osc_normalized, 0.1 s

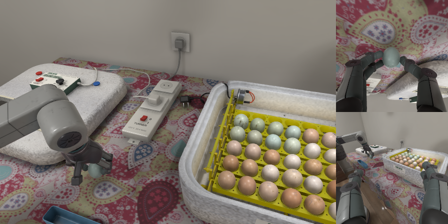R 560 -55 237, 1 99 -12, 100 -1 1, 126, tips 0 -75 146, 12 74 147, -12 74 147. L 285 560 61, 9 33 -94, -91 40 5, 34, tips 0 25 145, 12 -27 146, -12 -25 147. Camera 320 57 598, 28 73 -62, 92 -40 -5

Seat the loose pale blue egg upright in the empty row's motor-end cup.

[0.000, 0.000, 0.000, 0.000, 0.000, 0.000, -1.00, 0.000, 0.000, 0.000, 0.000, 0.000, 0.000, 0.000, 0.000, 0.000, 0.025, -0.002, 0.141, 0.000, 0.000, 0.000, 0.70, 0.000, -0.012, 0.000, 0.000, 0.007, -0.001, 0.000, 0.007, -0.001]
